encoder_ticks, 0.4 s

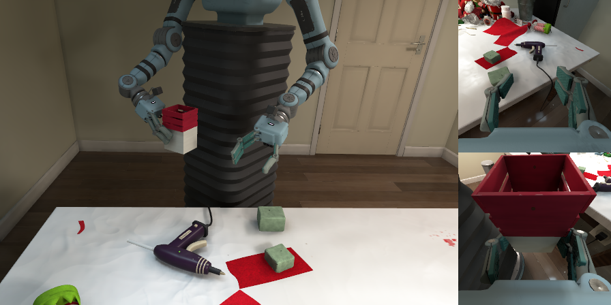R joints 27 -7 34 52 -79 63, 351 44 95, -18 83 -53, 98 21 0, 77. L joints -22 23 88 -50 -8 -97, 373 371 117, 89 14 -44, 20 -97 10, 78. Torso joints 483. Camera 987 814 485, -69 -59 -42, -66 75 5
2355,1964,2440,2634,1145,2765,77,1793,2306,3049,1474,1962,947,78,483

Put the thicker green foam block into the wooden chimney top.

2355,1964,2440,2635,1144,2765,66,1871,2264,3057,1701,1694,783,78,483
